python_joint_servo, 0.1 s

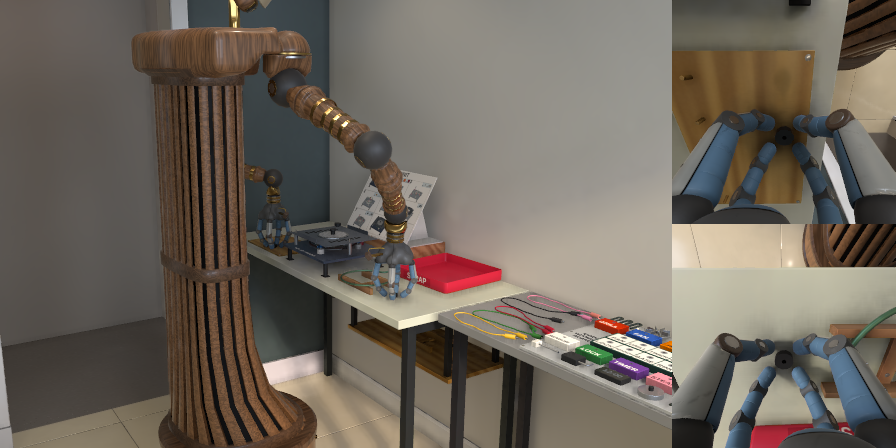R joints 93 73 -138 114 49 -58 1, 357 -465 20, -1 0 -100, 78 63 0, 43, tips 0 -31 179, 31 0 179, 0 31 179, -31 0 178. L joints 93 56 -133 119 39 -78 85, 388 330 28, -1 0 -100, -78 -63 1, 43, tips 0 32 179, 31 0 179, 0 -31 179, -32 0 179. Torso joints 551. Base. Camera -1232 -2185 789, 60 77 -22, 79 -61 0
right.servo_j([1.630, 1.272, -2.414, 1.988, 0.855, -1.009, 0.024])
right.gripper.move(0.043)
right.move_thumb(0.000, -0.031, 0.179)
right.move_index(0.031, 0.000, 0.179)
right.move_middle(0.000, 0.031, 0.179)
right.move_ring(-0.031, 0.000, 0.178)
left.servo_j([1.620, 0.972, -2.313, 2.072, 0.678, -1.354, 1.479])
left.gripper.move(0.043)
left.move_thumb(0.000, 0.032, 0.179)
left.move_index(0.031, 0.000, 0.179)
left.move_middle(0.000, -0.031, 0.179)
left.move_ring(-0.032, 0.000, 0.179)
torso.move(0.551)
base.move(0.000, 0.000, 0.000)

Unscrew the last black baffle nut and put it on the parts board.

right.servo_j([1.649, 1.299, -2.386, 2.043, 0.876, -1.045, 0.064])
right.gripper.move(0.034)
right.move_thumb(0.000, -0.026, 0.177)
right.move_index(0.024, 0.000, 0.176)
right.move_middle(0.000, 0.024, 0.176)
right.move_ring(-0.025, 0.000, 0.175)
left.servo_j([1.625, 0.993, -2.287, 2.128, 0.702, -1.395, 1.490])
left.gripper.move(0.044)
left.move_thumb(0.000, 0.031, 0.179)
left.move_index(0.032, 0.000, 0.179)
left.move_middle(0.000, -0.032, 0.179)
left.move_ring(-0.031, 0.000, 0.179)
